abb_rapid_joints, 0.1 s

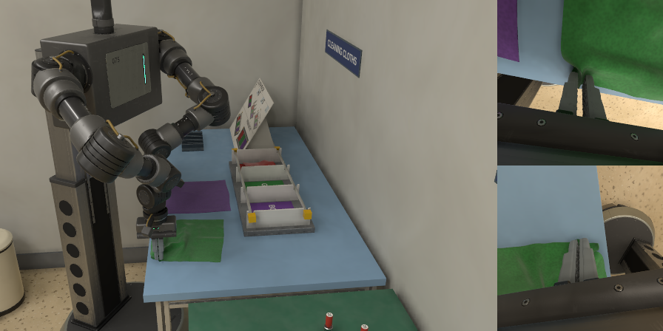R joints 76 33 -123 116 -57 -27 47, 363 -243 821, 0 0 -100, -86 -51 0, 2. L joints 69 -22 -121 96 -69 -21 60, 251 -84 820, 0 0 -100, 51 -86 0, 8. Torso joints 836. Base. Camera 1083 -1252 1662, -36 84 -41, 92 40 1
T_ROB_R: MoveAbsJ [76.2,33.3,-123.1,115.9,-56.8,-27.4,47.3], vmax, fine, tool0;
T_ROB_R: g_MoveTo 1.9;
T_ROB_L: MoveAbsJ [69.5,-22.4,-120.5,96.0,-69.5,-21.2,60.2], vmax, fine, tool0;
T_ROB_L: g_MoveTo 8.4;
Set_torso [836.2];
Set_base [0.0,0.0,0.0];

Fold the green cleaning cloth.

T_ROB_R: g_MoveTo 29.8;
T_ROB_L: g_MoveTo 32.2;
